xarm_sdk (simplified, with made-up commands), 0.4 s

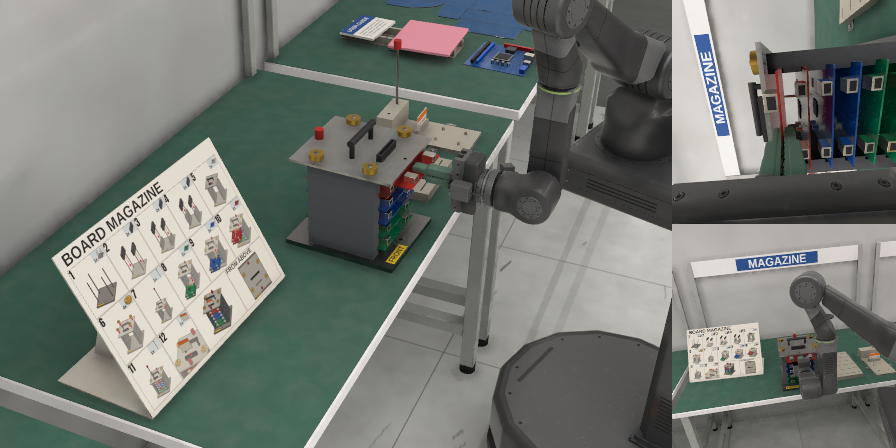R 295 435 978, 97 24 -1, -1 0 -100, 1. Base. Camera -606 1737 1906, 54 -63 -55, -76 -65 0
arm.set_servo_cartesian([294.5, 434.6, 978.1, -90.3, -0.1, -76.3])
arm.set_gripper_position(11)
base.move(0.0, 0.0, 0.0)

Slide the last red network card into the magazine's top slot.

arm.set_servo_cartesian([296.4, 435.4, 978.7, -90.2, -0.1, -76.3])
arm.set_gripper_position(189)
